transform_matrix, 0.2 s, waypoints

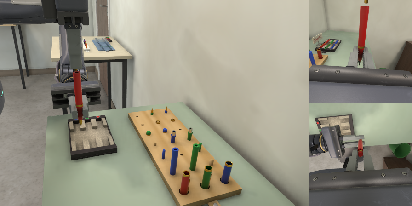R 370 -197 246, 0 0 -100, 0 -100 0, 12. L 371 -199 137, 0 -100 0, -100 0 0, 10. Base. Camera 347 -657 374, 35 83 -43, 93 -36 6
right matrix: 1.000 -0.001 0.000 0.370 -0.001 -1.000 0.003 -0.197 0.000 -0.003 -1.000 0.246; gripper: 0.012
left matrix: -0.002 -1.000 -0.004 0.371 -0.004 0.004 -1.000 -0.199 1.000 -0.002 -0.004 0.137; gripper: 0.010
base: 0.000 0.000 0.000

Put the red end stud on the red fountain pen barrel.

right matrix: 1.000 -0.010 0.001 0.371 -0.010 -1.000 0.003 -0.197 0.001 -0.003 -1.000 0.243; gripper: 0.000
left matrix: -0.012 -1.000 -0.004 0.370 0.003 0.004 -1.000 -0.199 1.000 -0.012 0.003 0.136; gripper: 0.000
